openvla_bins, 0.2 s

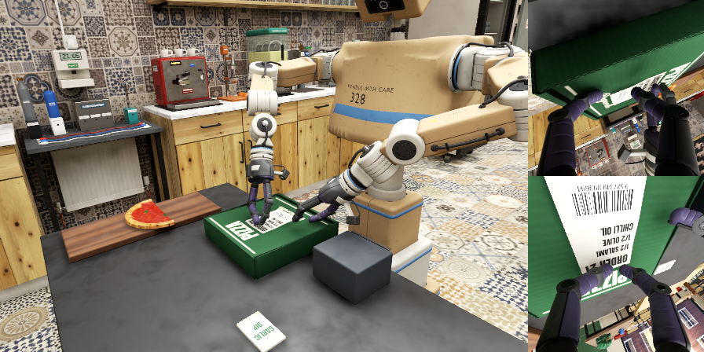R -12 107 838, -4 98 -20, 52 -15 -84, 8, tips 0 -12 146, 0 12 147. L 104 104 835, -56 56 60, -78 -12 -62, 38, tips 0 29 146, 0 -26 145. Base. Camera 465, -4 -94 -35

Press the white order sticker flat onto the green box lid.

129 128 128 128 128 128 44 128 128 128 128 128 128 128 128 128 128 128 128 82 128 128 128 128 127 128 128 128 128
